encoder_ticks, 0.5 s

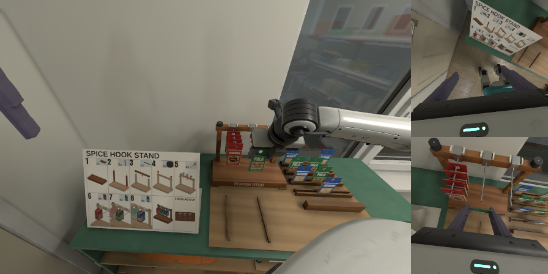R joints 129 92 -125 138 -116 88 79, 390 -417 1014, 41 -26 -87, -54 -84 0, 58. L joints 149 25 -119 82 141 -101 47, 414 151 1279, 0 0 -100, 0 -100 0, 128. Torso joints 401. Base. Head -30 36. Camera 146 -44 1385, 70 -41 -59, -50 -87 0
3512,3093,630,3614,724,3046,2942,58,3745,2333,695,2976,3647,904,2586,128,401,0,0,2048,1706,2457

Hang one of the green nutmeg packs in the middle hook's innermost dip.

3474,3027,633,3457,735,2956,2873,54,3745,2333,695,2976,3647,904,2586,128,401,0,0,2048,1707,2457
